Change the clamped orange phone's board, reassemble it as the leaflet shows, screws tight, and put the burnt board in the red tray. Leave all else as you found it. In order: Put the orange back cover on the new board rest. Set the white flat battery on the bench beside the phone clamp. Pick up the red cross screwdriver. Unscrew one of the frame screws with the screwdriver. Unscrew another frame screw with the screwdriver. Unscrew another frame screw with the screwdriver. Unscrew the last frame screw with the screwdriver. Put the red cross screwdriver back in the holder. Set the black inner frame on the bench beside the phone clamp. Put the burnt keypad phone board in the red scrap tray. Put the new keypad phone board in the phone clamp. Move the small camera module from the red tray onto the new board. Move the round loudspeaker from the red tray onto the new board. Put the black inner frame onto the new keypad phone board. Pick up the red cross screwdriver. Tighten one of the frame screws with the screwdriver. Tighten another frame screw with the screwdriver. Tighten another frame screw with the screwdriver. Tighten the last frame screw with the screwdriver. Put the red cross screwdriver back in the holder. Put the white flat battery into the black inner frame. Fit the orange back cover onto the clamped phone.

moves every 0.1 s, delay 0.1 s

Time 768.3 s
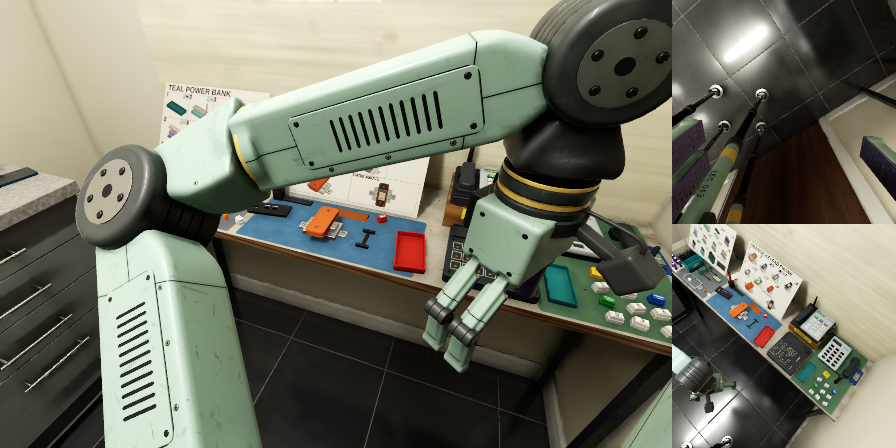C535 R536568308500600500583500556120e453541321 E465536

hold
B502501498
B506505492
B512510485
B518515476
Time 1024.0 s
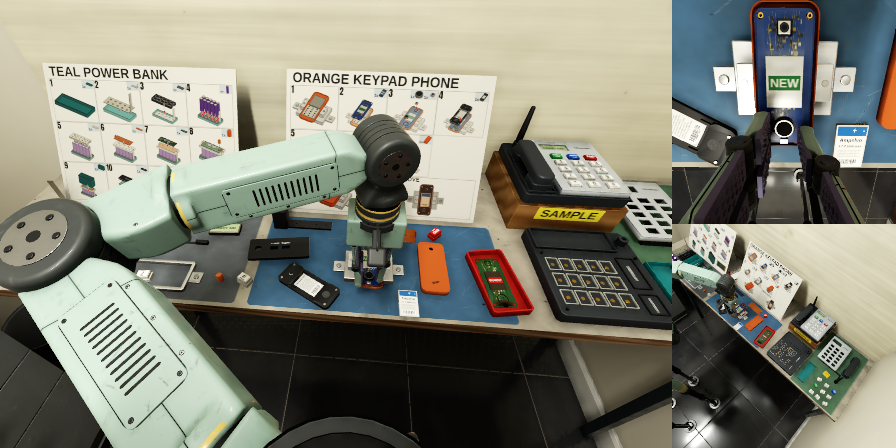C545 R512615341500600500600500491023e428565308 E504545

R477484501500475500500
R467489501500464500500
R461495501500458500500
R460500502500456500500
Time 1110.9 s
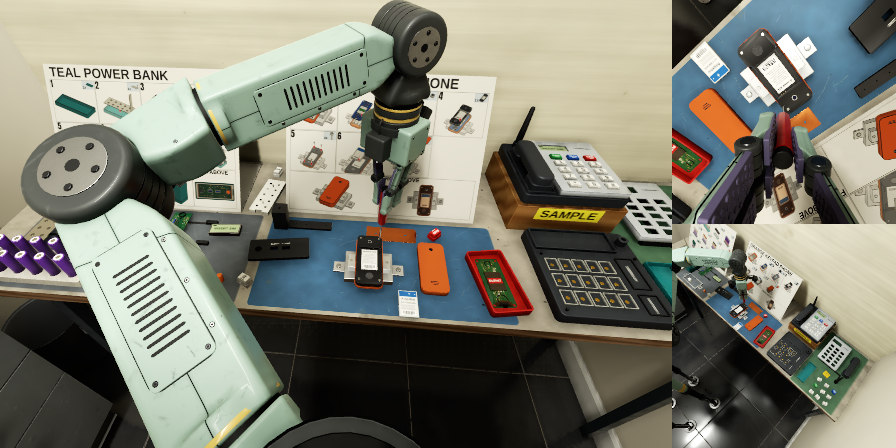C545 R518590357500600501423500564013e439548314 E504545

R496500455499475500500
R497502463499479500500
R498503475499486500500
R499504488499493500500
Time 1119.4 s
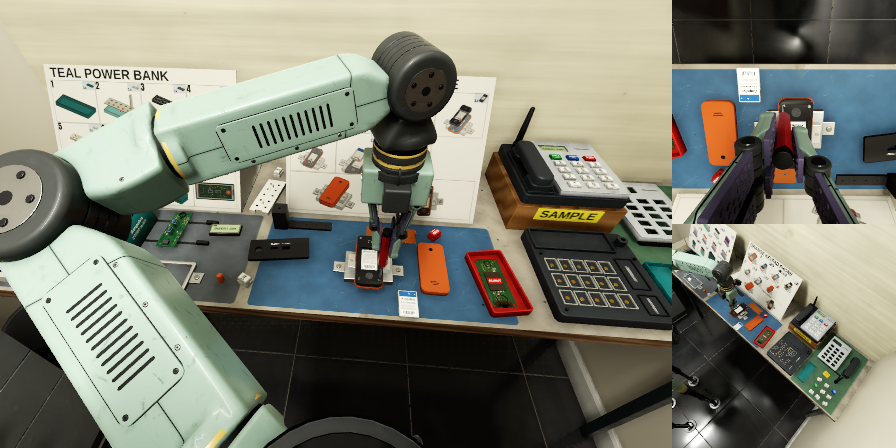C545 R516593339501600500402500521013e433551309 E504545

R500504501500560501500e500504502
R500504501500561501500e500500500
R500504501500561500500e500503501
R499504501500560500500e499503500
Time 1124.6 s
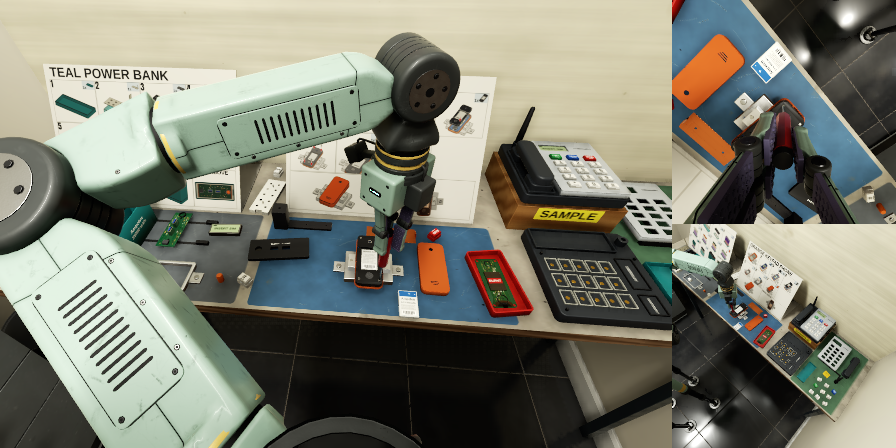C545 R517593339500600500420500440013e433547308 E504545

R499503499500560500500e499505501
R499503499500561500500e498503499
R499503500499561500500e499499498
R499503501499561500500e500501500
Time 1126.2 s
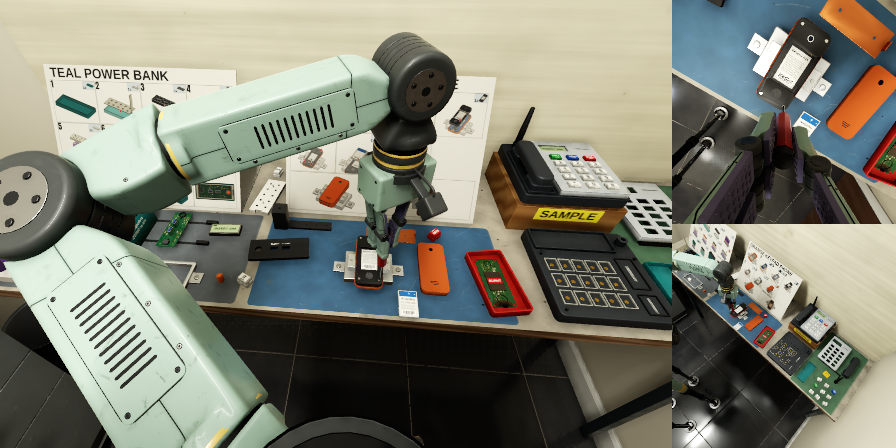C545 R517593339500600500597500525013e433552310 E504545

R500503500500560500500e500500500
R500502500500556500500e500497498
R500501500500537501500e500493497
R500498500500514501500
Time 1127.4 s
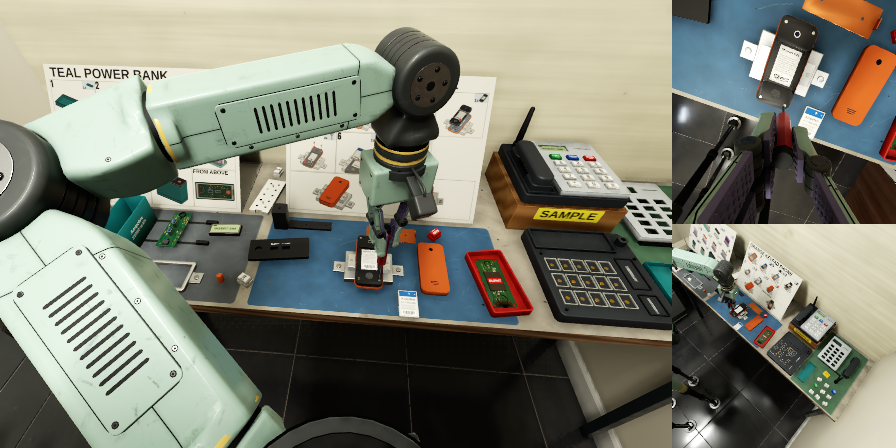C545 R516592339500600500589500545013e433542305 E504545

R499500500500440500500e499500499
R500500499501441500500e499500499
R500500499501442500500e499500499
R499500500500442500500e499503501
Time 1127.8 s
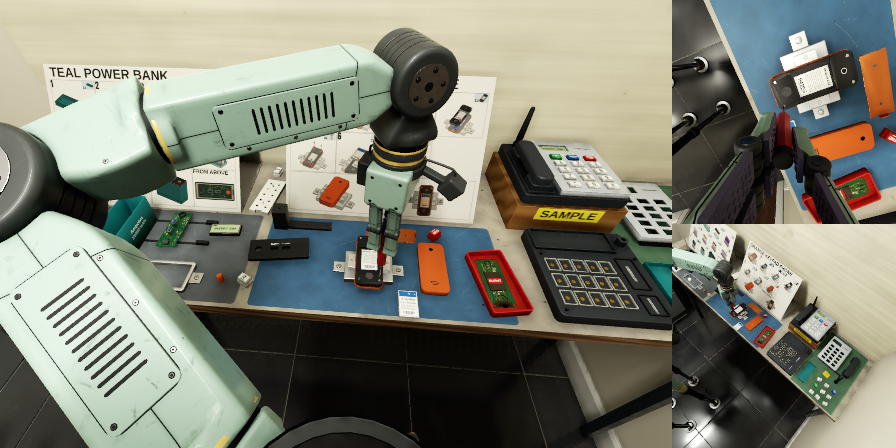C545 R516592339500600500535500594013e433542305 E504545

R499500500500441500500e500498498
R500500499500441500500e500498498
R501500499500439500500e499501500
R501500499500439499500e499502501
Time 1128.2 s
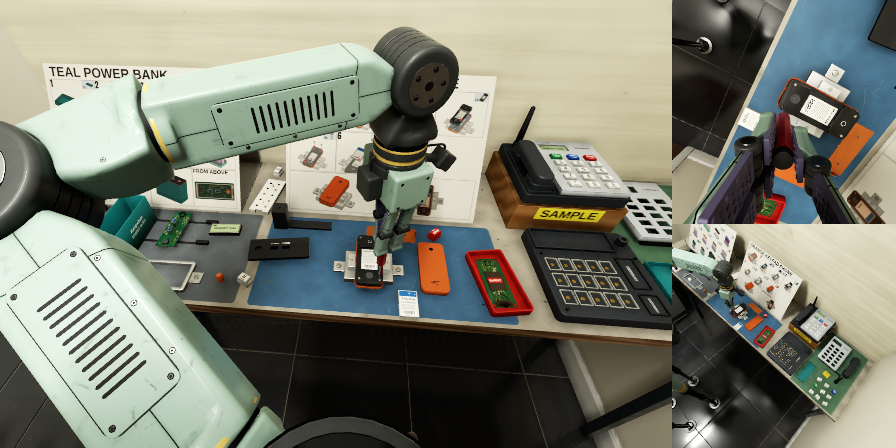C545 R516592339500600500442500582013e433542304 E504545

R500500500500441500500e500500500
R500500499500440500500e500503502
R501500499500440500500e501498499
R501500500500441500500e501497499
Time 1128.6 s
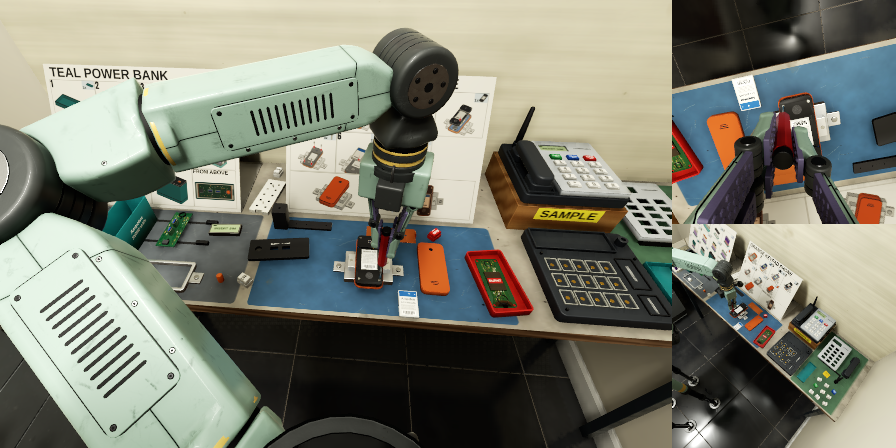C545 R516592338500600500402500521013e433543305 E504545

R501500500500441500500e501500501
R501500500500440500500e500501501
R501500500500440500500e500500501
R500500500500444500500e500500500
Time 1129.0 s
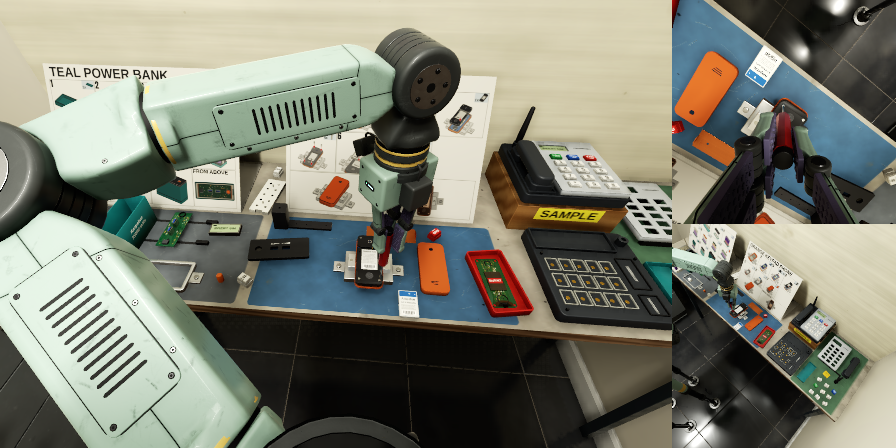C545 R517592338500600500420500439013e433542304 E504545

R500501500500465500500
R500503500500485500500
R500503500
R500504500
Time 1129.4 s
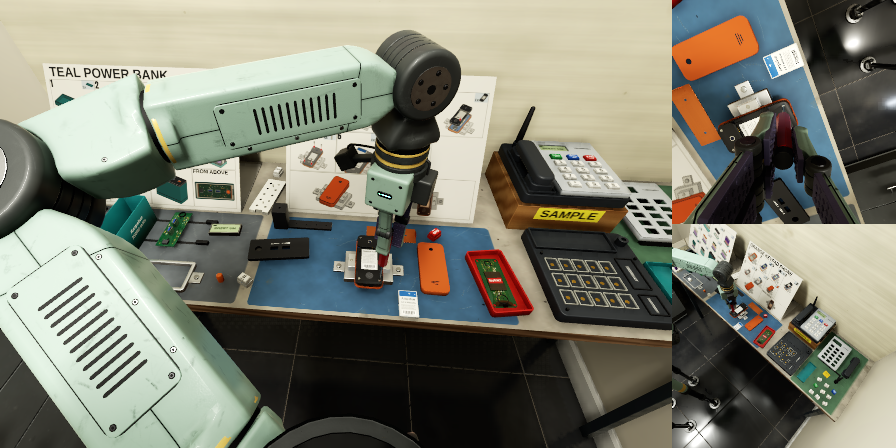C545 R517593339500600500453500412013e433541304 E504545

R500503500
hold
hold
R500503500500524500500
R500503500500548500500e497528514
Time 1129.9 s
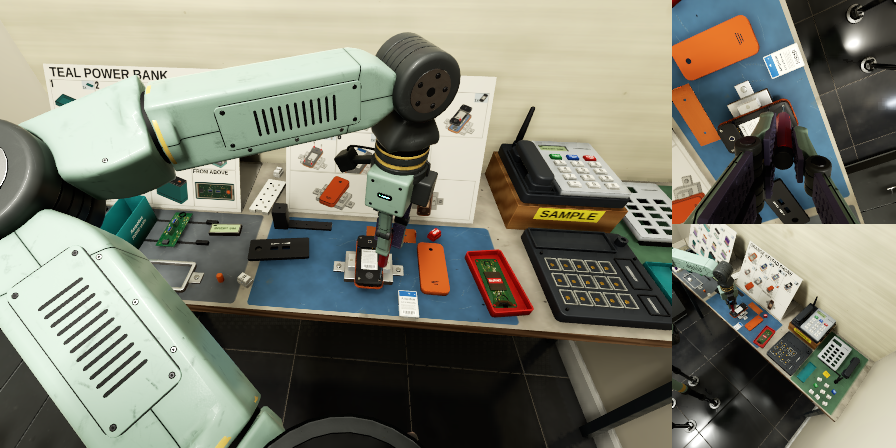C545 R517593339500600500450500413013e433541304 E504545

R499503500499559500500
R499503500499561500500e498519508
R499503500500560500500e499510503
R499503500500560500500e499503500
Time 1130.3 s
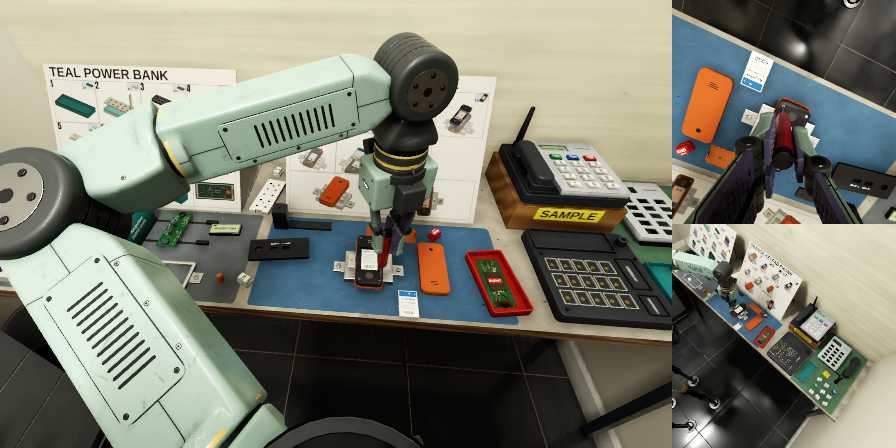C545 R516593339500600501401500489013e433551309 E504545

R499503500499560500500e499501500
R499503500499560500500e499501500
R500503500500560500500e500499499
R500503500500561501500e500500500
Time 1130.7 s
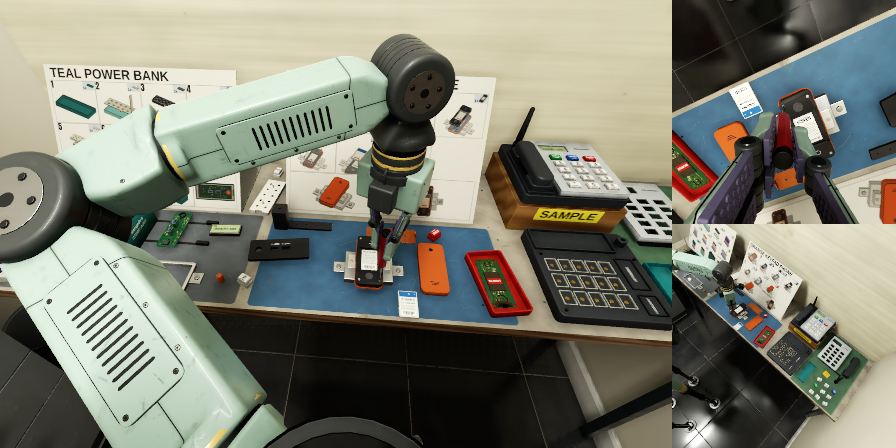C545 R516593339501600501427500568013e432551309 E504545

R500503500499560501500e500501501
R500503501499561501500e500500501
R500503501499561501500e500503502
R500503501500560500500e500500500
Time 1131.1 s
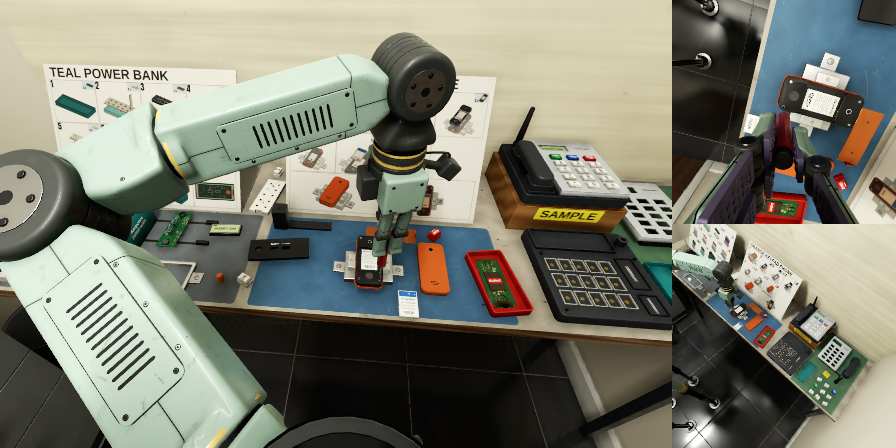C545 R516593339500600500504500600013e433551309 E504545

R500503500500560500500e500503501
R500503500500561501500e500501501
R500503500500561501500e502501502
R500503501500560501500e501502502
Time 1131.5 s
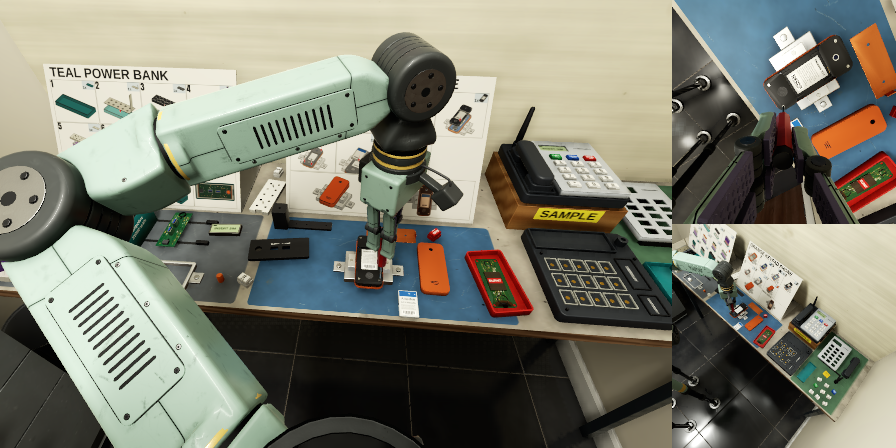C545 R516593339500600500578499563013e433551309 E504545

R500503501500560501500e501499501
R501503500500561501500e501502502
R500503500500559501500e501499500
R500502500500556500500e501504502
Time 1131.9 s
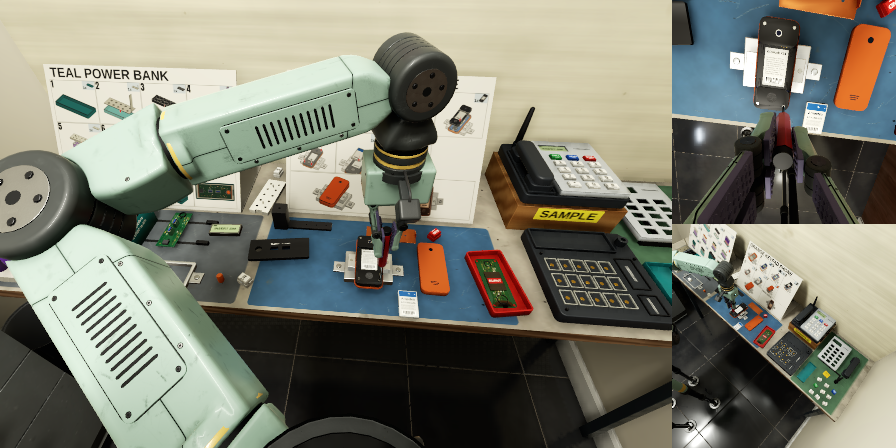C545 R517593339500600500600500493013e433552310 E504545

R500501500500536500500
R500498500
R500497500
R500497500500497500500
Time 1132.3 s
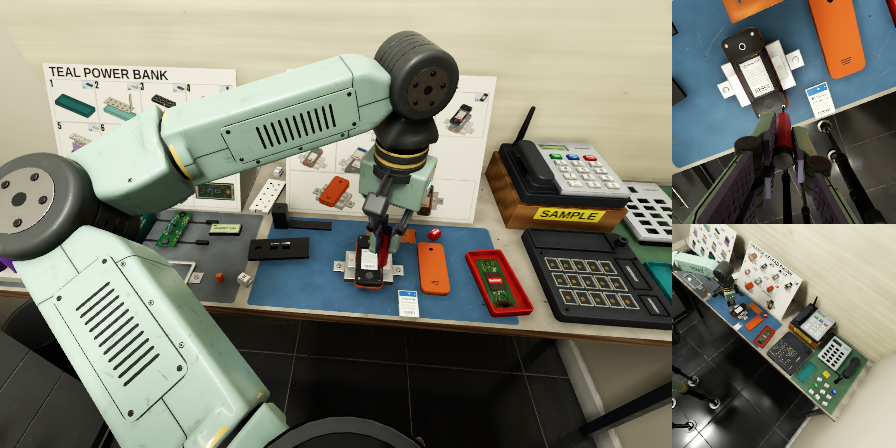C545 R517593339500600500588500453013e433553310 E504545

R500498501500477500500
R499499501500455500500
R499500500500443500500e499480489
R499500499500440500500
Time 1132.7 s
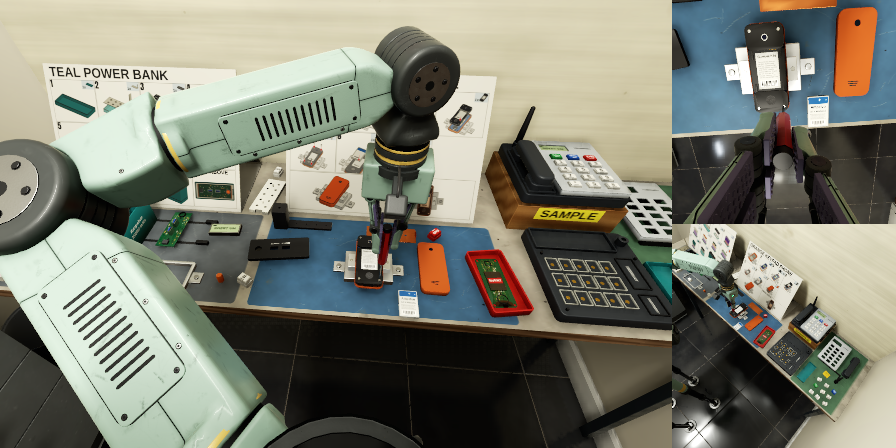C545 R516592339500600500600500494013e433548308 E504545

R499500500500441500500e500488493
R499500500500441500500e500491494
R499500500500441499500e499498497
R499500500500440500500e499500499
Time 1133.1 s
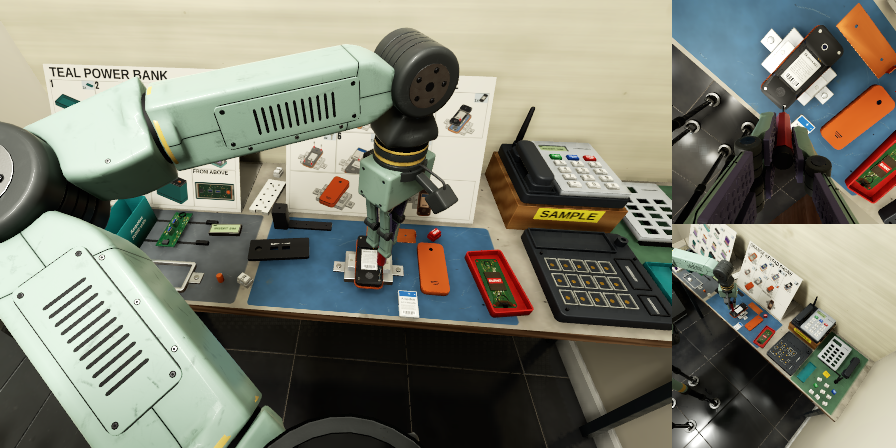C545 R516592339500600500562500578013e433542305 E504545

R500500499500441500500e499499499
R500500499500441500500e499500499
R500500499500441500500e499501500
R500500500500439500500e499500499
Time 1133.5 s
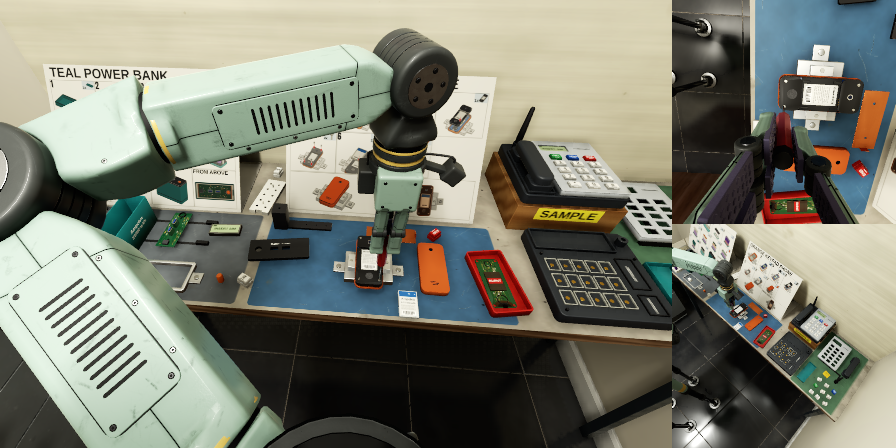C545 R516592339500600500492500600013e433542304 E504545

R500500500500441500500e500502501
R500500499500441500500e499504501
R501500499500441500500e500498499
R501500499500440500500e501498500
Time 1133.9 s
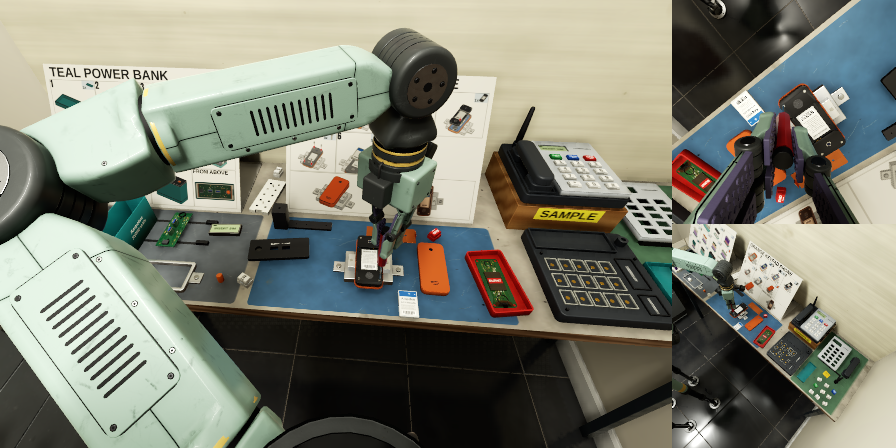C545 R516592339500600500420500560013e433543305 E504545

R501500500500441500500e500500500
R500500500500441500500e500500500
R500500500500440500500e500501501
R501500500500441500500e501499500
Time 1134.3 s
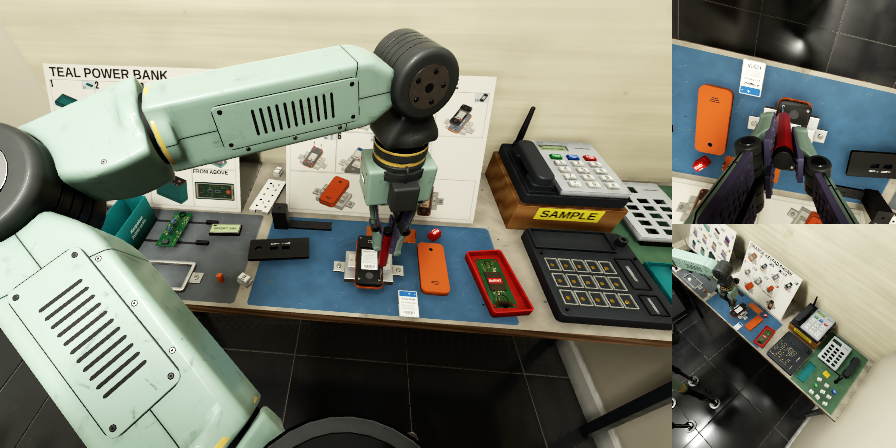C545 R516592338500600500405500468013e433542304 E504545

R501500500500441500500e501502502
R501500500500444500500e501498500
R501501500500465500500
R500502500500485500500
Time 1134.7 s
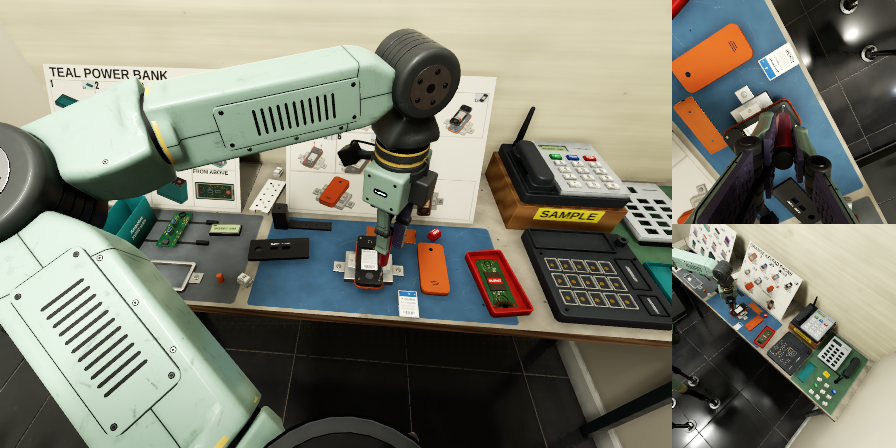C545 R517593338500600500448500415013e433542305 E504545

R500504500
R499505500
R500504500
hold
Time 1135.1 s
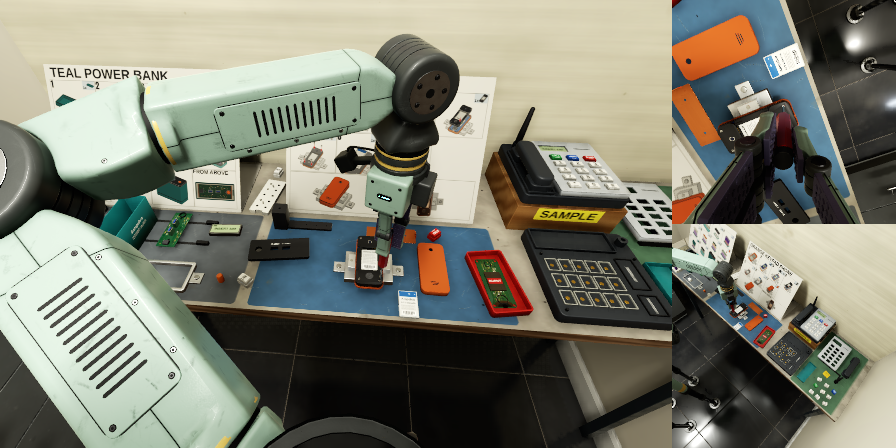C545 R517594339500600500453501412013e433541304 E504545

hold
R500503500500524500500
R499503500500548500500
R499503500499559500500e498533516
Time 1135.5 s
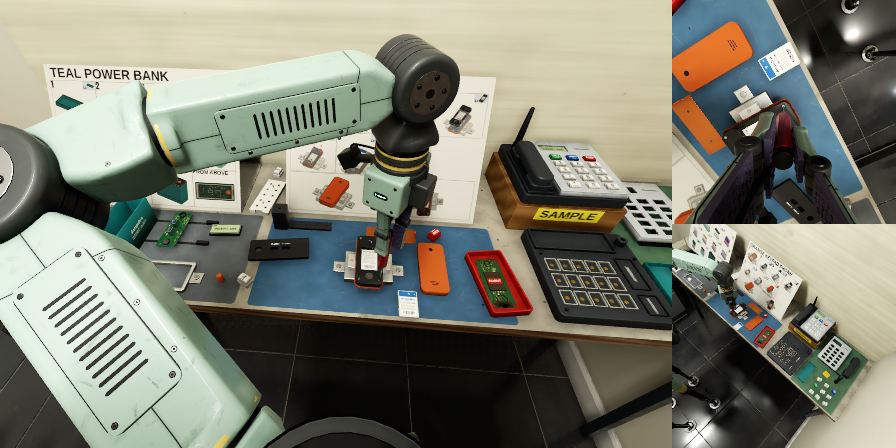C545 R517593339500600501434500425013e433543305 E504545

R499503500499559500500e499522510
R499503500500560500500e499513505
R499503500500561500500e499503500
R499503500500561500500e500499499
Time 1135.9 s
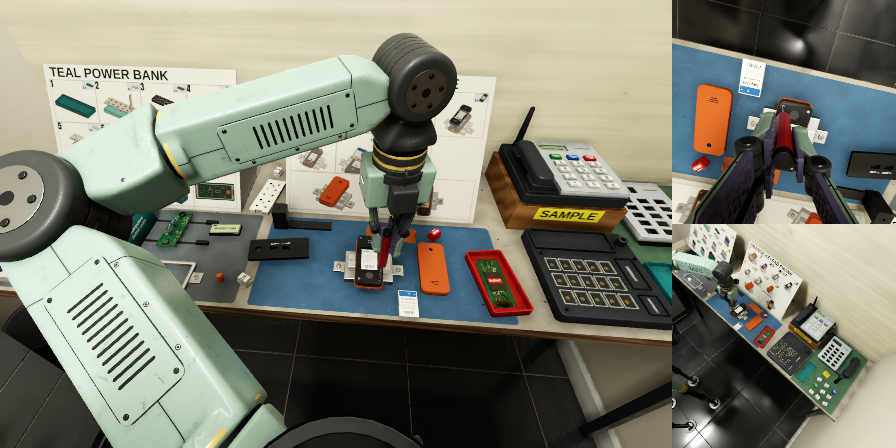C545 R516593339500600501400500500013e433551309 E504545

R499503500499559500500e500501500
R500503500500559501500e500499500
R500503500500561501500e501503502
R500503501499560501500e500500501
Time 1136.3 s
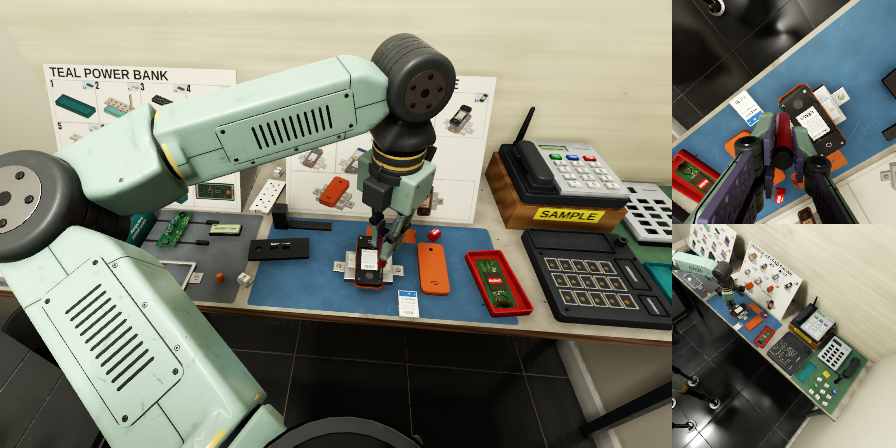C545 R516593339500600501434500575013e433551309 E504545

R499503501499560501500e500502501
R499503501499561500500e500502501
R500503500500560501500e500499500
R500503501500561501500e501501502
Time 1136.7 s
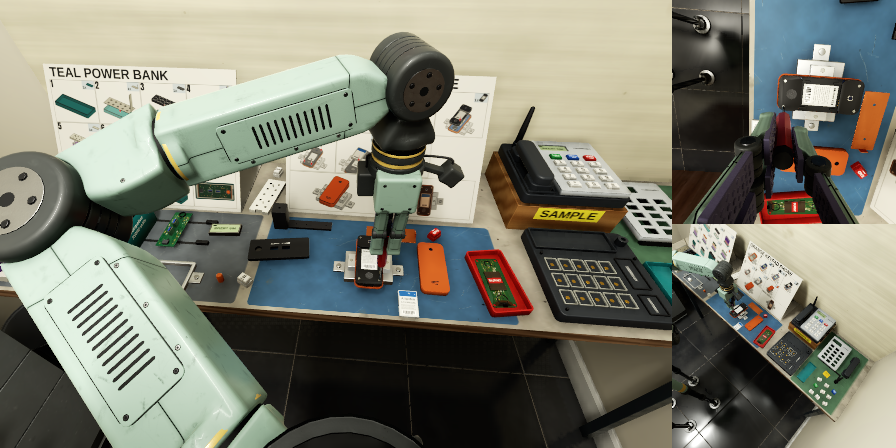C545 R516593339501600500523500597013e433551309 E504545

R500503500500561501500e501500501
R500503501500560501500e502503503
R500503500500560501500e501500501
R500503500500561501500e501500501
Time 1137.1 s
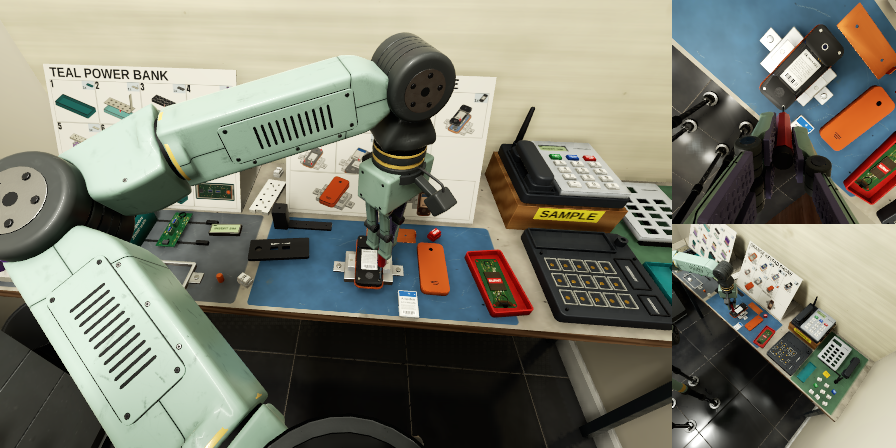C545 R516593339500600500584499555013e433552310 E504545

R500503500500561501500e501500501
R500503500500560501500e500499500
R500502500500556501500e501502502
R500501500500537500500
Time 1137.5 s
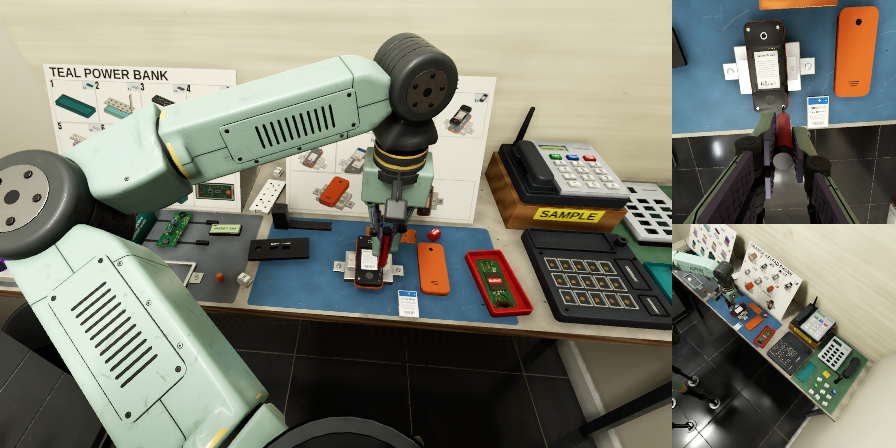C545 R517593339500600500596500472013e433552310 E504545

R500498500500514500500
R500497501
R500497500500497500500
R500499500500477500500
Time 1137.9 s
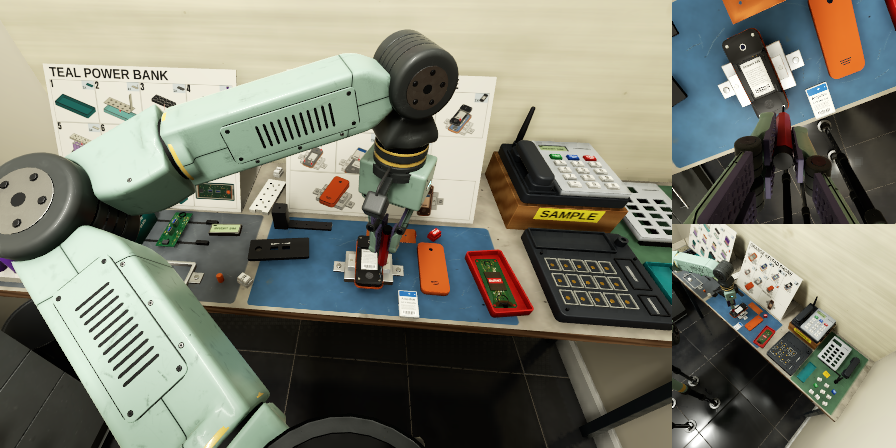C545 R517593339500600500589500454013e433552310 E504545

R499499500500455500500
R499499500500443500500
R499500500500440500500
R499500501500440500500e500488493
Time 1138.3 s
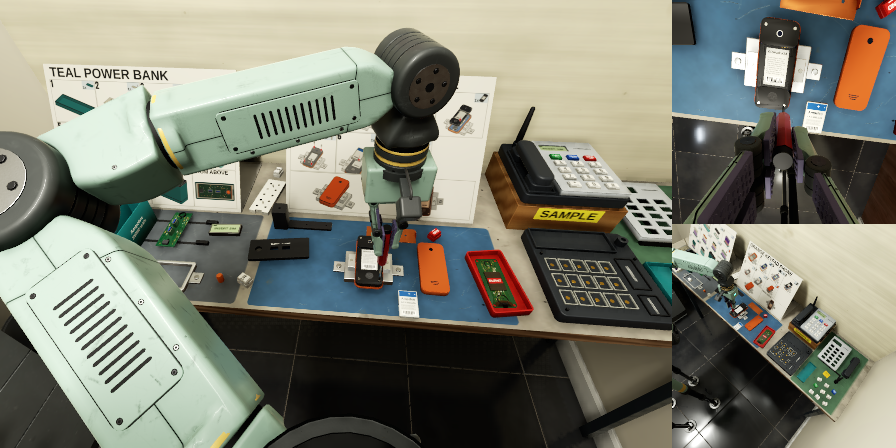C545 R517592339500600500599500514013e433546307 E504545

R499500500500441500500e499498498
R500500500500441499500e500501500
R499500499500440500500e499503501
R499500499500441500500e499499498
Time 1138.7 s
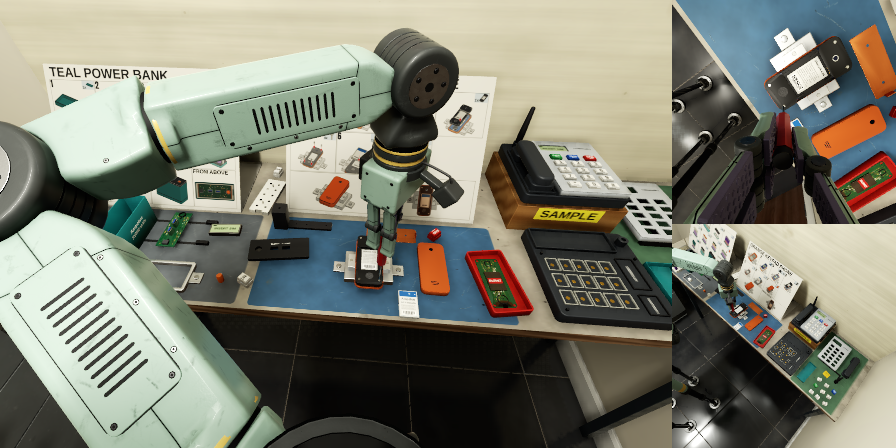C545 R516592339500600500554500584013e433542305 E504545

R500500500500440500500e499498498
R500500499500440500500e499502500
R500500499500440500500e499503501
R500500499500440500500e500500500
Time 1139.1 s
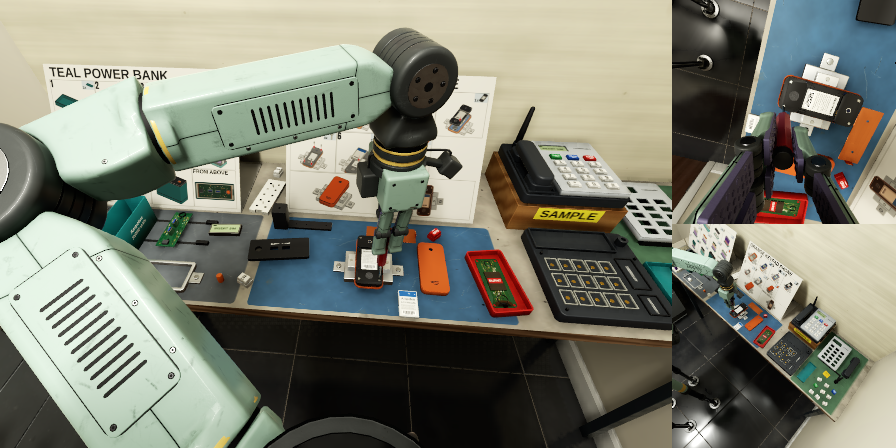C545 R516592339500600500462500592013e433542305 E504545

R500500500500441500500e499499499
R500500499500440500500e500497498
R500500499500441500500e500500500
R501500500500441500500e499504502
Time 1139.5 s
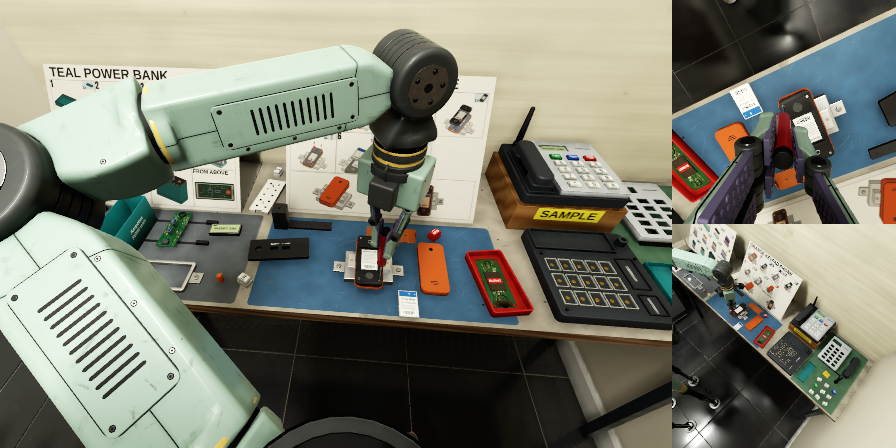C545 R516592338500600500409500542013e433542304 E504545

R501500500500440500500e500502502
R501500500500439500500e501499500
R501500500500441500500e501496498
R501500500500441500500e500502501
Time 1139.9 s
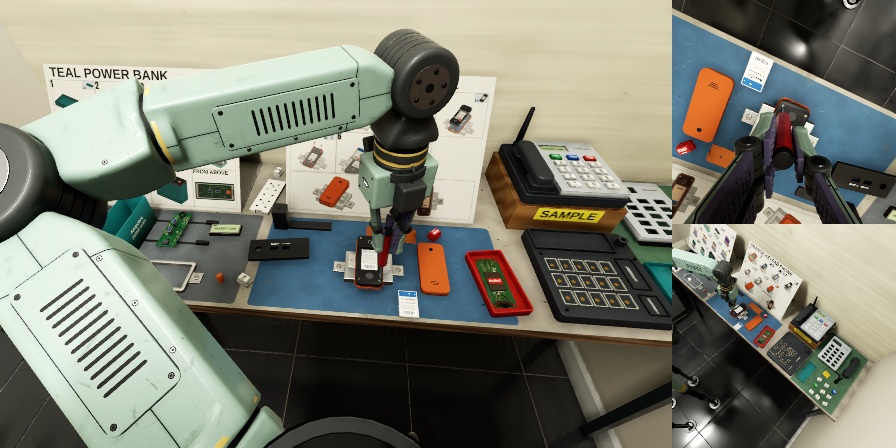C545 R516592338500600500415500448013e433542304 E504545

R501500500500445500500e501496499
R501501500500464500500
R500502500500486500500
R500504500
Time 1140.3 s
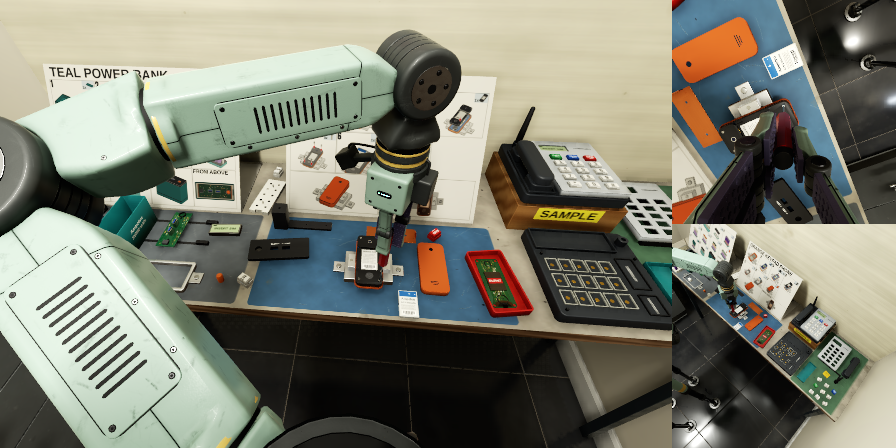C545 R517593339500600500452500412013e434540304 E504545

R500505500
R500503500
hold
hold
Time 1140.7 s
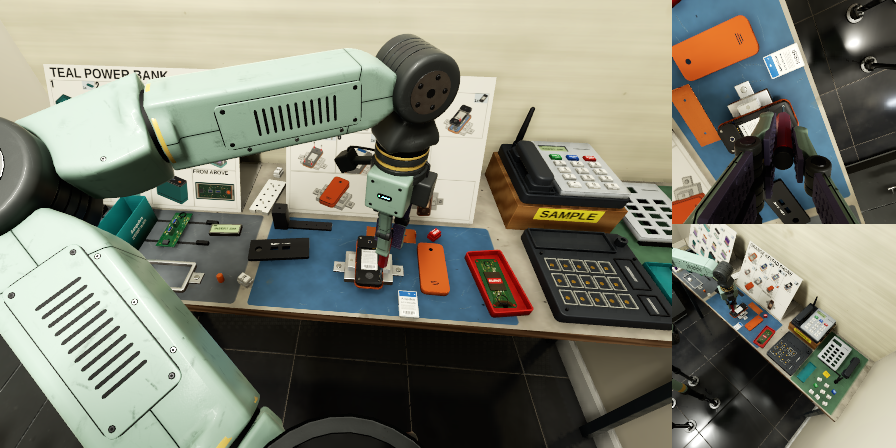C545 R517593339500600500452500412013e434540304 E504545

R500503500500521500500
R499503500500541500500
R499503500500551500500e497529514
R499503500500551500500
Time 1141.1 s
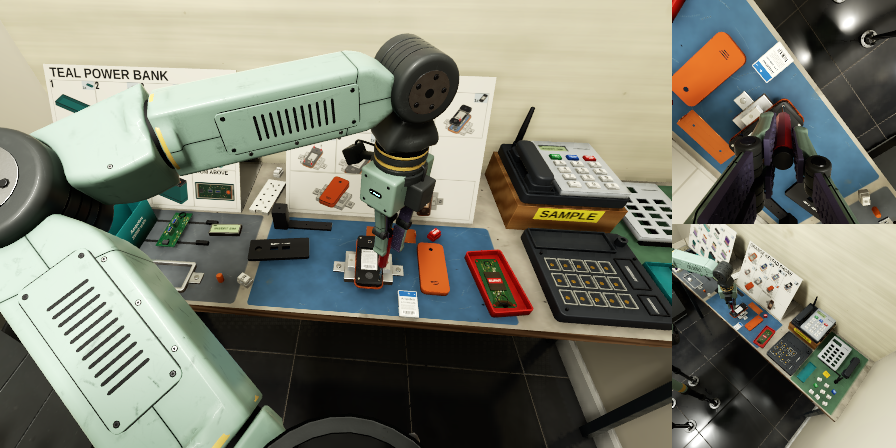C545 R516593339500600500424500435013e433544306 E504545

R499503500500553500500e500517508
R499503500499552500500e500508503
R499503500499553500500e500499499
R499503500500553500500e500503501
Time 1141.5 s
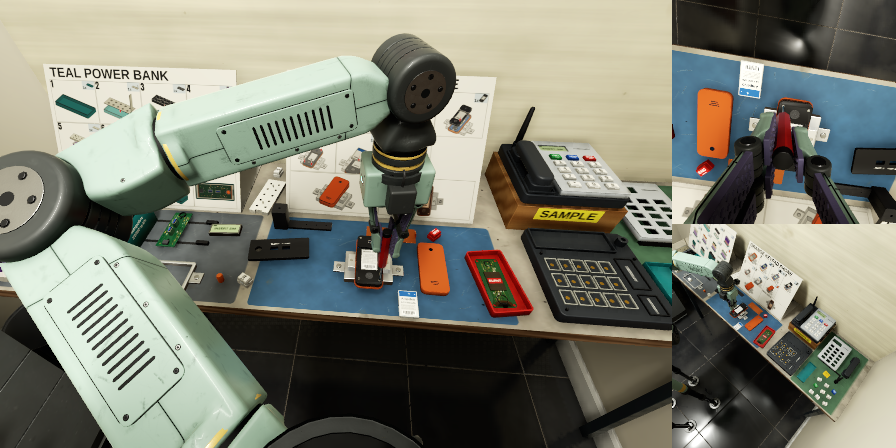C545 R516593339500600500400500504013e433551309 E504545

R499503500500552500500e501500500
R500503500500552501500e500504502
R500503500500552501500e501499500
R499503500500550501500e501503502
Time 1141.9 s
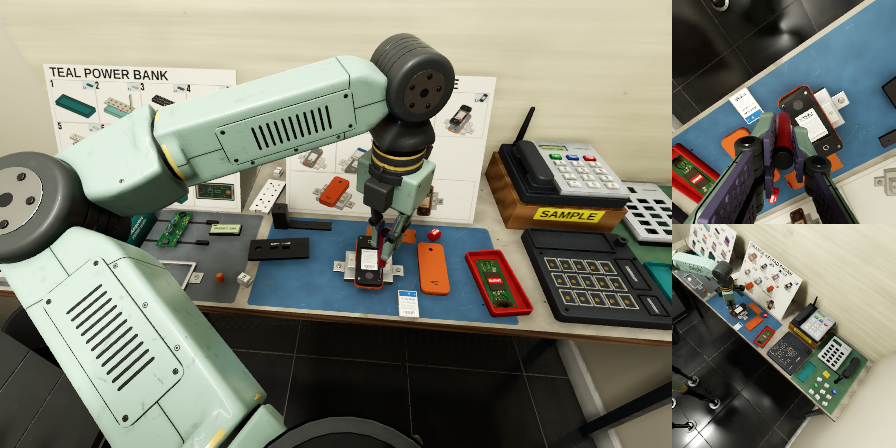C545 R516593339500600501429500570013e432551309 E504545

R499503500499537500500
R499503500499525501500e501500501
R500503500499517501500e501489496
R500503500500515501500
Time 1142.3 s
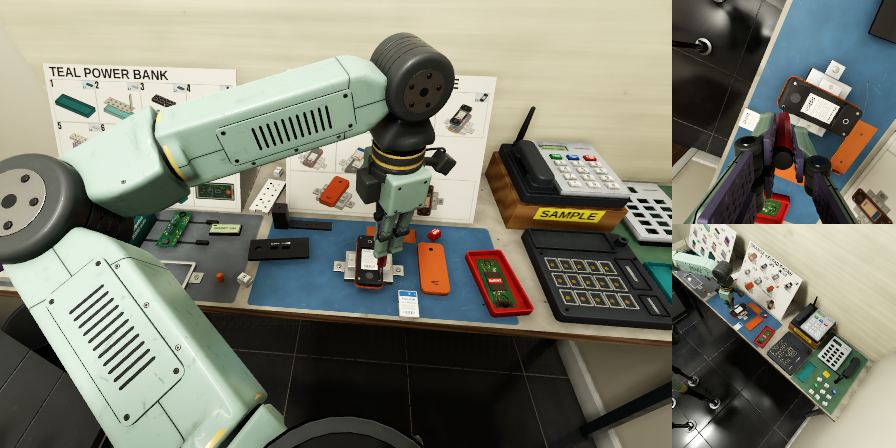C545 R516593339501600500469500595013e433552309 E504545

R499503500499515501500
R499503500499515500500
R499503500499515500500
R500503500500515501500
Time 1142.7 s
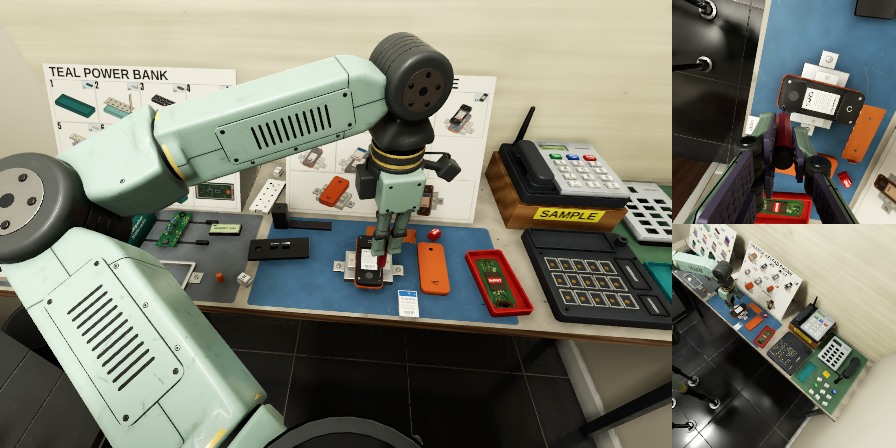C545 R516593339501600500489500599013e432552309 E504545

R500503500500515501500e501495499
R500503500500515501500e500488495
R499503500500515500500
R500503500500515501500
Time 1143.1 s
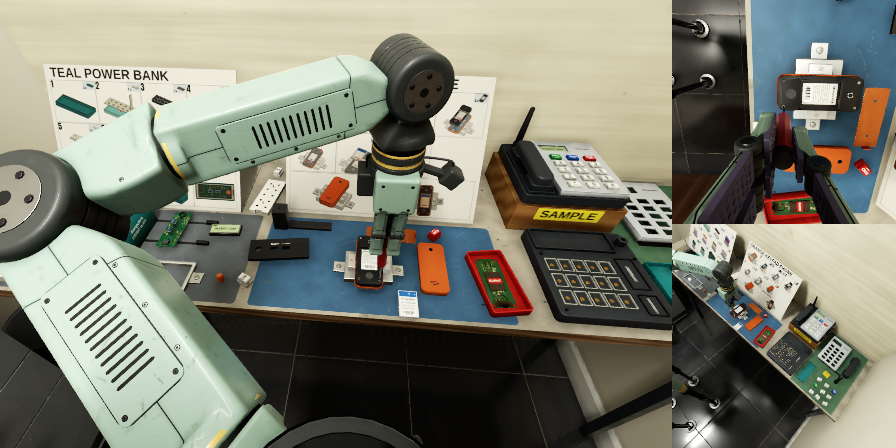C545 R516594339501600500510500600013e433551309 E504545

R500503500499515501500
R500503500499514501500
R499503500500515500500
R499503500500515500500e500497498
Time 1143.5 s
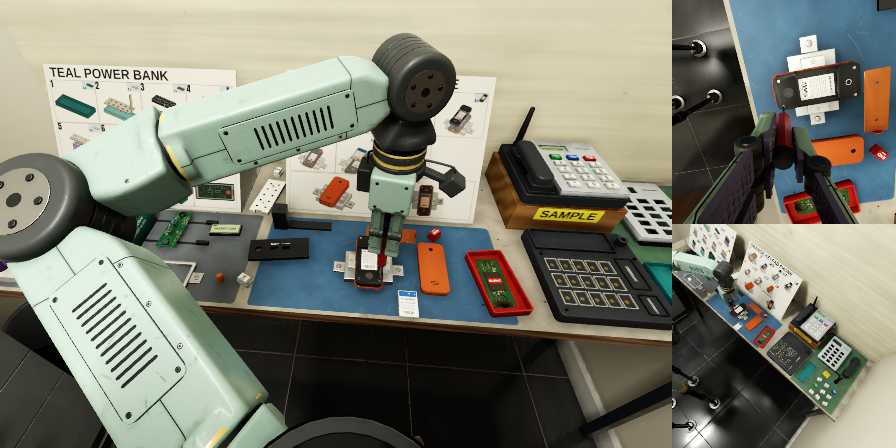C545 R516594339500600500530500596013e433552310 E504545

R499503500499515500500e500489494
R500503500499515501500
R500503500500515501500
R500503500500515501500
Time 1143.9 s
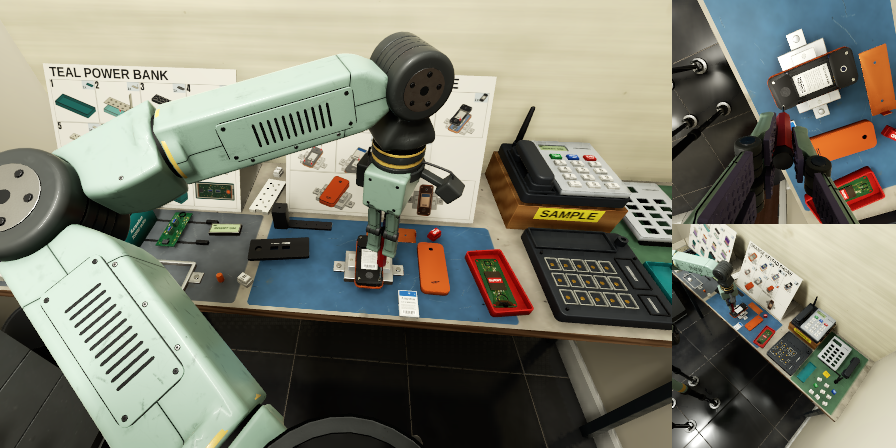C545 R516593339500600500549500587013e433550309 E504545

R500503500500515500500
R500503500500515500500
R500500500500495500500
hold
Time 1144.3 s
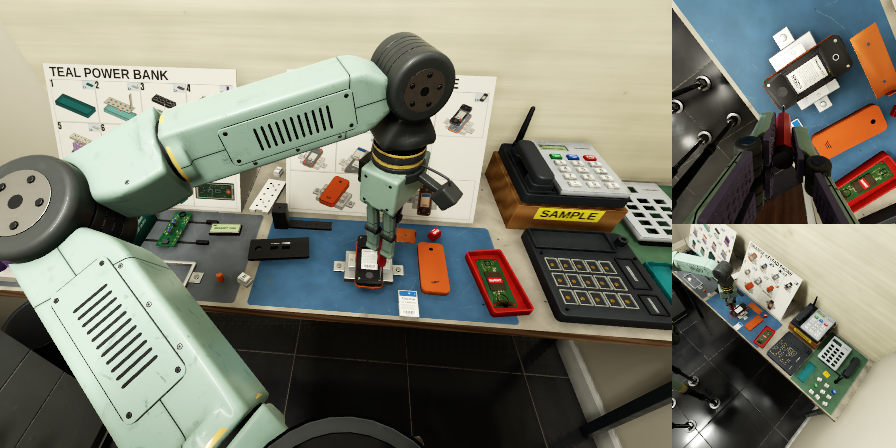C545 R516593339501600500563499577013e433553310 E504545

hold
hold
hold
R500498500
R500495500
